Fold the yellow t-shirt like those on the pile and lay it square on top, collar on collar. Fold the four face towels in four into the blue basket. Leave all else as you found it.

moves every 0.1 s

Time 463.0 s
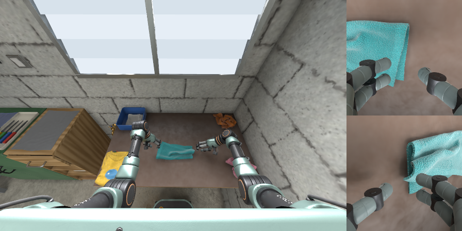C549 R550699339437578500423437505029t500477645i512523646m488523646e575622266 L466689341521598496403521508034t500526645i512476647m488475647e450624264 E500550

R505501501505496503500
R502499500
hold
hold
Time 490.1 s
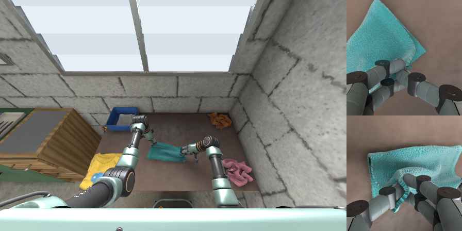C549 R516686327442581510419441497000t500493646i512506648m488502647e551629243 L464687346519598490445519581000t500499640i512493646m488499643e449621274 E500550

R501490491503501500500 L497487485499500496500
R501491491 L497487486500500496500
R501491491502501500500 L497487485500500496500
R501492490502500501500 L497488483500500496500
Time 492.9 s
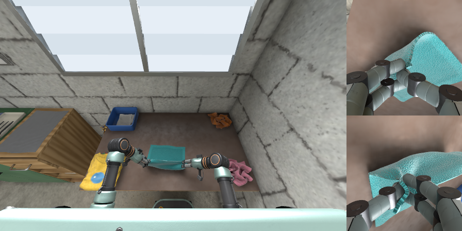C549 R518682307437576516423436495000t500493646i512506648m488502647e553628219 L460677312540592500448523582000t500499640i512493646m488500643e435630233 E500550

hold
hold
hold
R500501505502500500500 L500501505500501502500
R500503510503501500500 L500504512499501503500
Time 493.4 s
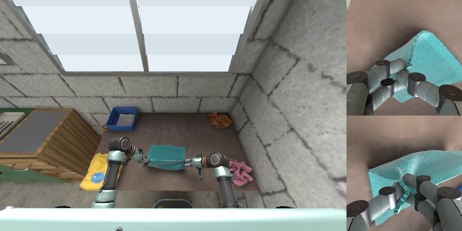C549 R518683309437575518423436494000t500493646i512506648m488502647e553628220 L460678313539592499448522583000t500499640i512493646m488500643e435630234 E500550

R500504513503501499500 L501505517499500504500
R500504514503501499500 L501505518499500505500
R500503514504502499500 L500505516499500505500
R500503512504502499500 L500505515499500505500
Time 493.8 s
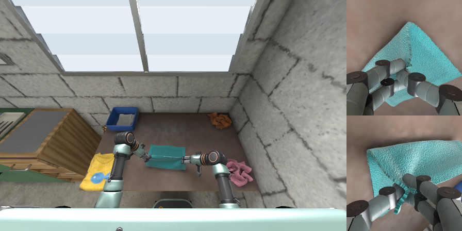C549 R518685314438575522422438493000t500493646i512506648m488502647e553628222 L460680320533594497447521582000t500499640i512493646m488500643e440630241 E500550

R500503512504501499500 L500505515499500505500
R500503513503501499500 L500505516499501505500
R501504514500501499500 L500506517499501505500
R500506515497501499500 L500508518499500505500
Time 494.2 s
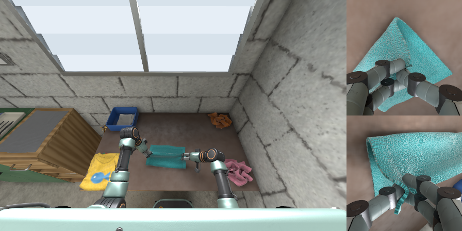C549 R518686321439576525421439493000t500493646i512506648m488502647e552629227 L460683328526596495446519582000t500499640i512493646m488500643e443629250 E500550

R500506516495500498500 L500509518499500505500
R500506516495500498500 L500509517499500505500
R500506516495500498500 L500509516499500505500
R501507515494500499500 L500509516499500505500
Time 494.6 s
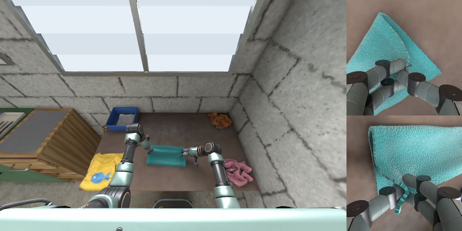C549 R518690328441579517420440498000t500493646i512506648m488502647e552629239 L460688336519598493445516582000t500499640i512493646m488500643e447626260 E500550

R500507513494500499500 L500509514499501504500
R500507510494500498500 L500509511499501503500
R500507509493499498500 L499510510499500502500
R500507509493499498500 L499510509499500502500
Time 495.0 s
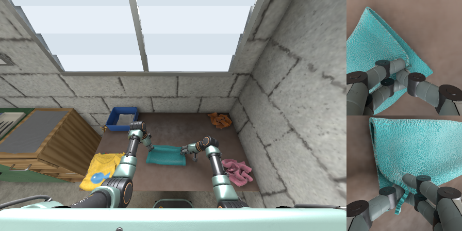C549 R518693332442581510419442502000t500493646i512506648m488502647e552629247 L460692340516598491445516582000t500499640i512493646m488500643e447624265 E500550

R501507509493500498500 L499510509499500502500
R500506508494500499500 L500509508499500501500
R501503505496500499500 L500505505499500501500
hold
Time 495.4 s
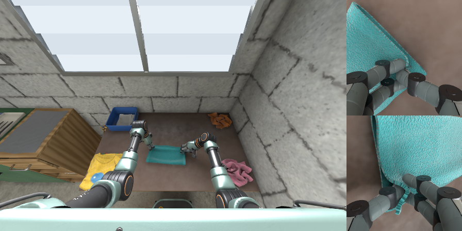C549 R518696334444583504418444507000t500493646i512506648m488502647e553627255 L460695343514598489445517582000t500499640i512493646m488500643e447622270 E500550

hold
hold
R500499499
hold
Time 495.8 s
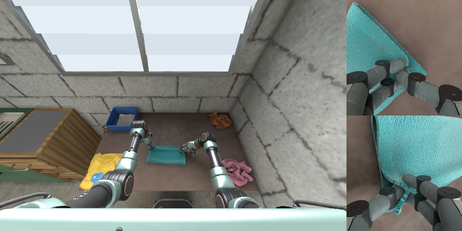C549 R518696335444583504418444507000t500493646i512506648m488502647e553627255 L460695343514598489445516582000t500499640i512493646m488500643e448622271 E500550

hold
R500500500 L500501501
R500501500 L500502501
hold
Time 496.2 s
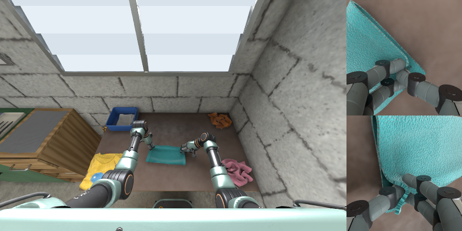C549 R518696335444583504418444507000t500493646i512506648m488502647e552627255 L460696343514598489445516582000t500499640i512493646m488500643e447622271 E500550

L500500499
hold
L500499499
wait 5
R502498499t500529481i500474485m500478486 Lt500485490i500521488m500513492
R504498499t500515490i500488492m500492493 L500498500t500498498i500509494m500502498
R505498499t500495498i500506498m500510499 Lt500515504i500494499m500487502
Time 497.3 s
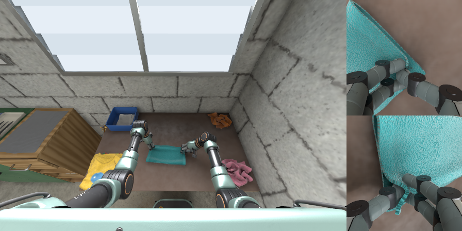C549 R518696335444583504418444507000t500493645i512506648m488503647e553627255 L460696343514598489445517582000t500499640i512493646m488499643e448622272 E500550

R505498500t500486500i500514499m500517500 L500497501t500522506i500487501m500481504
R505498500t500483501i500515500m500519501 Lt500522506i500485502m500483503
R504498500 L500497500t500513503m500489502
R504498499t500495500i500505500m500505500
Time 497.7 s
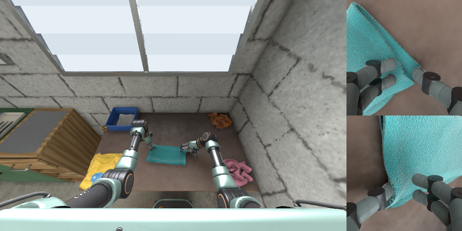C549 R520696335444583504418444507024t500479645i512519647m488520646e554627255 L460696344514598489445516582022t500520645i512481646m488481647e447621272 E500550

R504498499i500501500 L500497500i500499500
Rt500501500
Rm500499500
hold
hold
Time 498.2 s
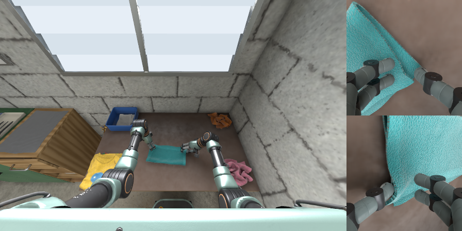C549 R521695335444583504418444507025t500478645i512521646m488521646e555627255 L460695344514598489445516582024t500521645i512480646m488480647e447621272 E500550

R505495499t500498500i500502500m500502500 L499494498t500503500i500497500m500497500
R509491498 L499489497
R511489498 L499487497
R511489499t500496500i500504500m500505500 L498488496500499500500i500498500m500498500
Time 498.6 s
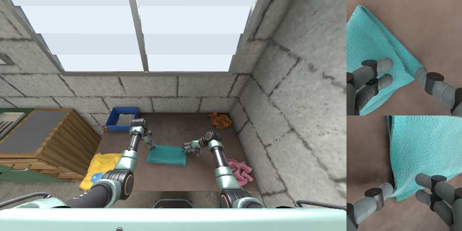C549 R524693335444583504417444507028t500477645i512522647m488522646e557628254 L459692344514599490445516582029t500524645i512478646m488478647e448622271 E500550

R510487499500500498500i500504500m500504500 L497490496500494499500
R509485499500502495500 L495492495500488499500
R508483498500503494500 L494492494500485500500
R507483498500502494500 L494492492500485500500
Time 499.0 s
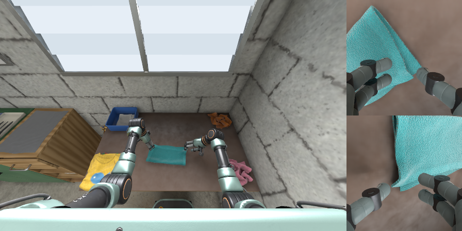C549 R529687335449586505415448509035t500473645i512526647m488526646e558628252 L458688342515598492434517573031t500524645i512477646m488476647e446624267 E500550

R507483498500502494500 L495492493500485500500
R508484499500502494500 L495493493500485500500
R508484499500503494500 L495493494500485500500
R508483499500503494500 L495494493500485500500
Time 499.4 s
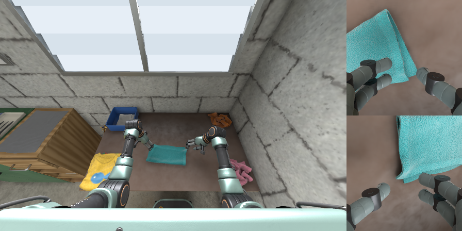C549 R532681335456590507411456511036t500473645i512526647m488526646e557628251 L456686340517598495420517557031t500524645i512477646m488476647e444625263 E500550

R507482498500504494500 L496495494499485500500
R507481498500506494500 L497496493499485500500
R508481497500507494500 L498497494499485500500
R509481497500508493500 L498498493499485500500
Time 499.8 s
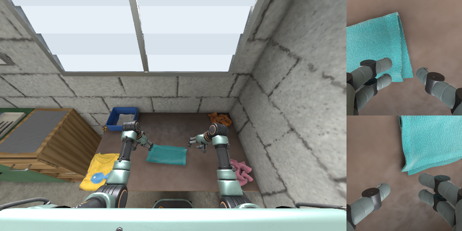C549 R535674334465593510409464519036t500473645i512526647m488526646e555629249 L454684338518598498409517538031t500524645i512477646m488476647e443627259 E500550

R509481497500508493500 L498498494498485500500
R507482497500507494500 L498497494498485500500
R507482498500507494500 L499497493499485500500
R508482498500507494500 L499498493499486500500
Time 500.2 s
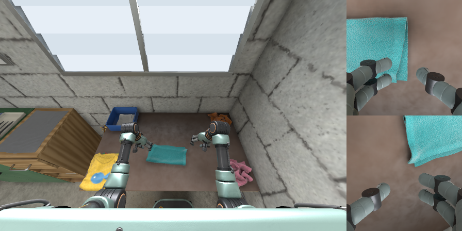C549 R539666334475596513408472529036t500473645i512526647m488526646e552629248 L454683335518598500403518517031t500524645i512477646m488476647e442628256 E500550

R505488498500505496500 L499498496499492500500
hold
hold
hold
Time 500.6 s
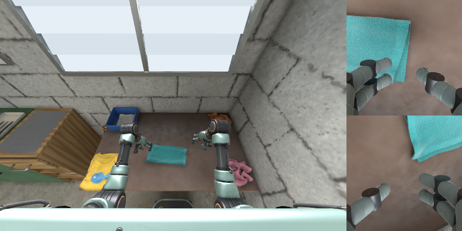C549 R540663333479597514409476533036t500473645i512526647m488526646e550628249 L453683335518598500402518510031t500524645i512477646m488476647e442628255 E500550

hold
hold
L506508498500500501500t500503500i500498500m500498500
L511516497500500503500
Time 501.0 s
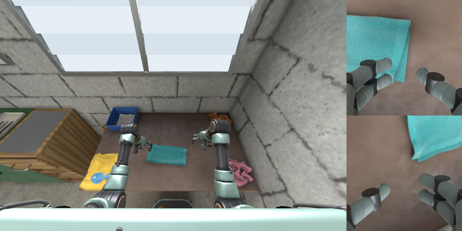C549 R540663333479597514409476533036t500473645i512526647m488526646e550628249 L454684335517598500402517510031t500525645i512476646m488476647e443628255 E500550

L513520496499501503500
L512519497499501503500
L508517498500501502500
R500499499 L503515499
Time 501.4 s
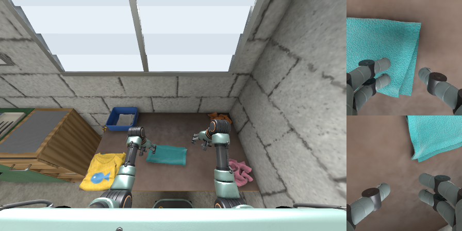C549 R540663333479597514409476533036t500473645i512526647m488526646e550628249 L458693334514599499402514511035t500527645i512475646m488475647e448627255 E500550

L500515498
L499513499
L499508499
hold
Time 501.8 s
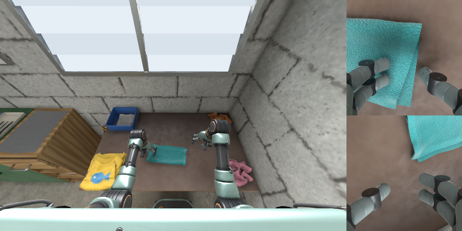C549 R540663333479597514409476533036t500473645i512526647m488526646e550628249 L459698334513599499402514511035t500527645i512475646m488474647e448627256 E500550

hold
hold
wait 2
L501501499
L501502499
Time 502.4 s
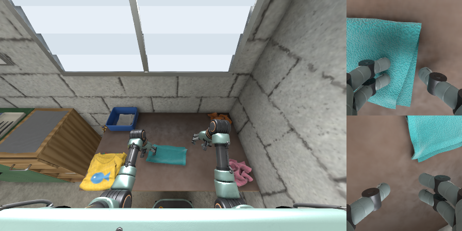C549 R540663333479597514409476533036t500473645i512526647m488526646e550628249 L458698334513599499402514511035t500527645i512475646m488474647e448627256 E500550

L501503499
L500503499
L501503499
hold
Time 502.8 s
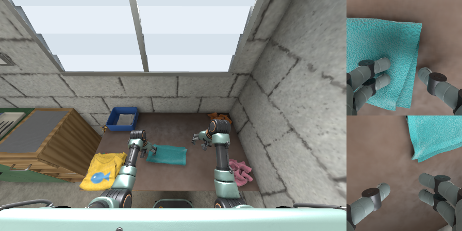C549 R540663334479597514409476533036t500473645i512526647m488526646e550628249 L458699334513599499401513511035t500527645i512475646m488474647e448627256 E500550

hold
Lt500500501i500499501
Lm500499500
L501502499
Lt500501501
Lt500501501i500499500
Li500501500
Lt500496499i500504499m500503499
L502502499500500498500t500491498i500508498m500507498
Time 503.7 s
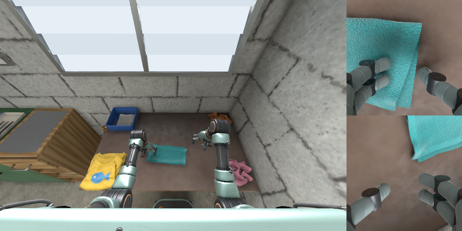C549 R540663334479597514409476533036t500473645i512526647m488526646e550628249 L459699334513599499401513511034t500526645i512476647m488475646e448627256 E500550

L503502499t500483494i500514496m500513496
L503501498500500498500t500482493i500514495m500514496
L502501498500500498500t500477489i500520492m500520493
L501501498t500482492i500518494m500518495
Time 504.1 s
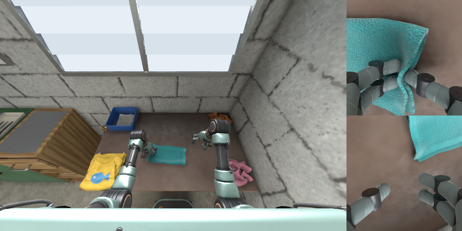C549 R540663333479597514409476533036t500473645i512526647m488526646e550628249 L460700333516599499402516511002t500508639i512488642m488488642e448627256 E500550

L501501499500500498500t500488495i500513496m500513496
L502501499t500489496i500512497m500511497
L502502499499500499500t500489496
L503502499499500499500t500488495i500512496m500511496
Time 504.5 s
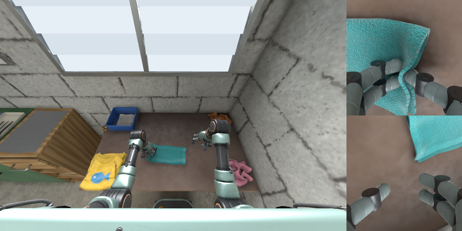C549 R541663334479597514409476533036t500473645i512526647m488526646e550628249 L460700334518598498402518511001t500508641i512490644m488490644e447627257 E500550

L504502498500500498500t500487494i500513495m500512495
L504501498500500498500t500483492i500516494m500514494
L504501498t500481490i500517492m500516493
L504502499500500499500t500480489i500518492m500516493
L504502498t500479488i500519491m500517492
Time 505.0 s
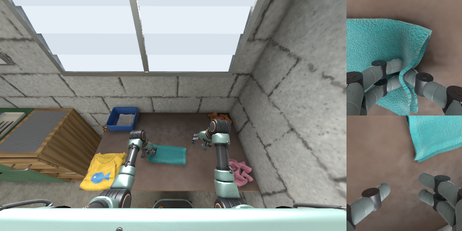C549 R541663334479597514409476533036t500473645i512526647m488526646e551628249 L461700334519598498402519511000t500508641i512490644m488491644e447627257 E500550

L504501498500500499500m500517492
Lt500478488
L503502499i500520491
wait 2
L503501499i500520490m500518491
hold
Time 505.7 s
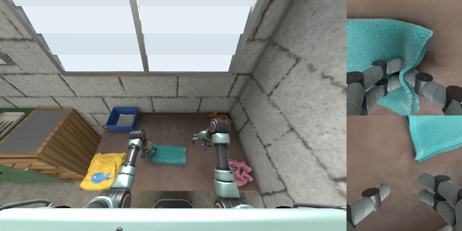C549 R541663334479597514409476533036t500473645i512526647m488526646e550628249 L461699334520598498403520511000t500508641i512491645m488492644e447627257 E500550

Lt500478487
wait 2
L502496499
L504492499499500499500
L505490499
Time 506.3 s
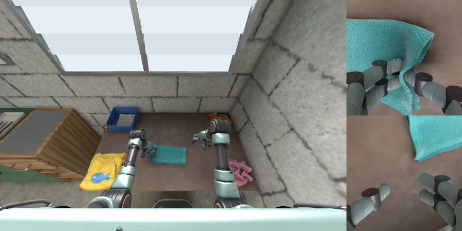C549 R541663334479597514409476533036t500473645i512526647m488526646e550628249 L462698333521598498403521511000t500508641i512491645m488492644e447627256 E500550

L504487499500500499500
L505485498500500498500
L506485498499500497500
L508485498499500497500
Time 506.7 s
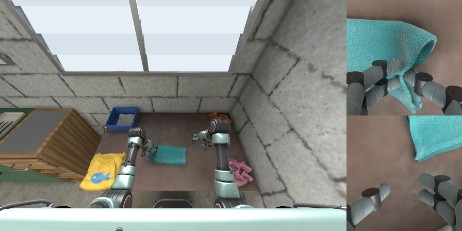C549 R540663333479597514409476533036t500473645i512526647m488526646e550628249 L464692333524597497403524510000t500508641i512491645m488492644e448627256 E500550

L508485499500500497500
L509485499500500497500
L508486499499500497500
L505491499
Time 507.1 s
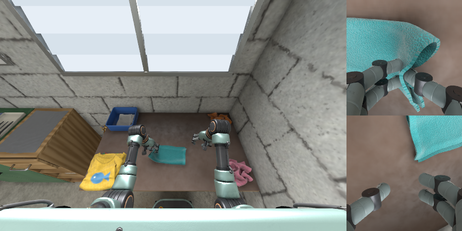C549 R540663333479597514409476533036t500473645i512526647m488526646e550628249 L468686333527596496404528510000t500508641i512490645m488492644e449627255 E500550

hold
L500499499500500499500
hold
hold
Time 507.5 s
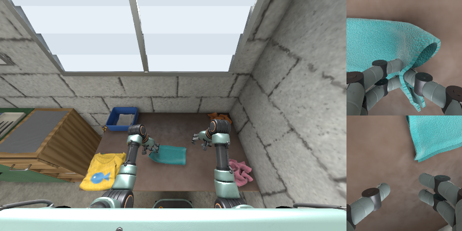C549 R540663333479597514409476533036t500473645i512526647m488526646e550628249 L468686333528596496405529510000t500508641i512490645m488492644e449627255 E500550

hold
L499499499
L498499500 B499498500
L497499500 B499497500
L496499501 B498496500
L495499501 B498495500
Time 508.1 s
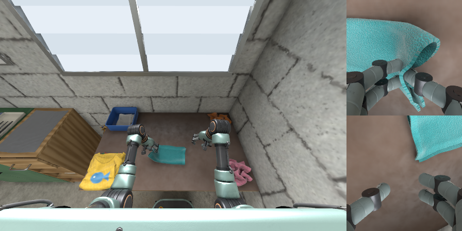C549 R540663333479597514409476533036t500473645i512526647m488526646e551628248 L467686333528596496405528510000t500508641i512490645m488492644e448627256 E500550

L493499502 B497493500
L493499502 B497492500
L492499503 B496491500
L491499503 B496490500
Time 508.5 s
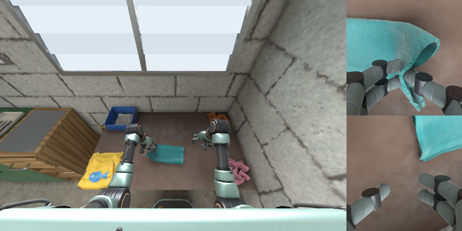C549 R541663333479597514409476533036t500473645i512526647m488526646e550628248 L464686335528596496405529510000t500508641i512490645m488492644e446627257 E500550

L489499503 B496489500
L489499503 B496488500
L488499504 B495488500
L487499505 B494487500
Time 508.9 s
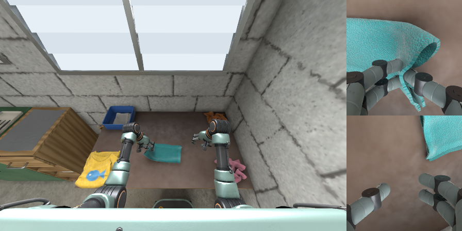C549 R540663333479597514409476533036t500473645i512526647m488526646e550628248 L459686336528596496405529510000t500508641i512490645m488492644e442627259 E500550

L486499505 B494486499
L485499505 B494485500
L486499505 B494485500
L485499505 B494485500
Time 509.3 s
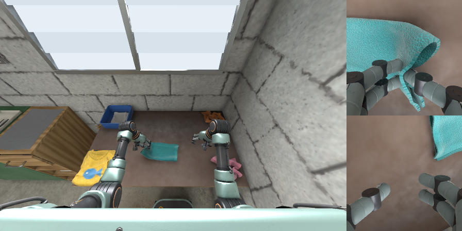C549 R540663333479597514409476533036t500473645i512526647m488526646e550628249 L453686339528596496405529510000t500508641i512490645m488492644e437626262 E500550

L484499505 B493484499
L483499506 B493484500
L484499505 B493484500
L484498505 B494484500
